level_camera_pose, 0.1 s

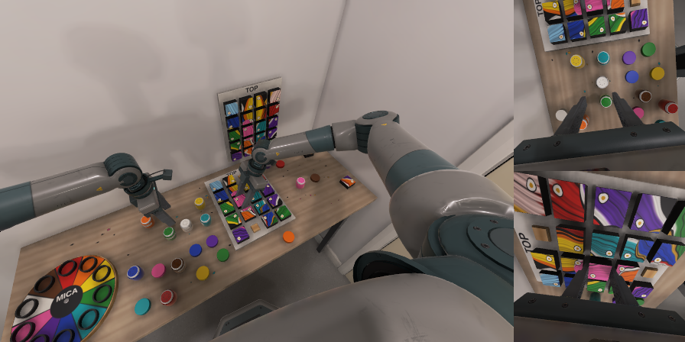R -63 725 445, -33 93 -18, 48 0 -88, 49. L -313 641 335, 9 99 5, 47 0 -88, 62. Base. Camera 1585, 0 77 64, 100 0 0
R484681361467593482548500412049 L422660334509599505547500412062 B500500500

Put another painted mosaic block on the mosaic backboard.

R484683361467593482548500412039
